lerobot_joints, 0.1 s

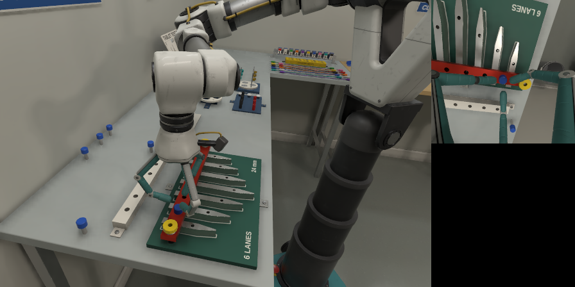R joints 66 28 -89 114 66 -87 44, 472 1 54, 1 4 -100, 75 67 3, 30, tips 0 -21 168, 19 10 167, -18 11 168. Torso joints 473. Base. Camera 539 383 473, -30 -79 -54, -95 31 7
{"j1.pos": 65.9, "j2.pos": 27.9, "j3.pos": -89.4, "j4.pos": 113.5, "j5.pos": 65.6, "j6.pos": -86.7, "j7.pos": 44.0, "grip.pos": 17, "thumb_x.pos": 0.0, "thumb_y.pos": -21.3, "thumb_z.pos": 167.6, "index_x.pos": 18.6, "index_y.pos": 10.3, "index_z.pos": 167.2, "middle_x.pos": -18.0, "middle_y.pos": 11.0, "middle_z.pos": 167.6, "t1.pos": 473.1, "forward.pos": 0.0, "left.pos": 0.0, "turn_left.pos": 0.0}

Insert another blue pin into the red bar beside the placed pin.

{"j1.pos": 66.4, "j2.pos": 27.8, "j3.pos": -89.0, "j4.pos": 112.6, "j5.pos": 66.3, "j6.pos": -86.8, "j7.pos": 43.0, "grip.pos": 17, "thumb_x.pos": 0.0, "thumb_y.pos": -21.6, "thumb_z.pos": 167.5, "index_x.pos": 18.6, "index_y.pos": 10.5, "index_z.pos": 167.1, "middle_x.pos": -18.0, "middle_y.pos": 10.8, "middle_z.pos": 167.3, "t1.pos": 473.1, "forward.pos": -0.1, "left.pos": 0.1, "turn_left.pos": 0.0}
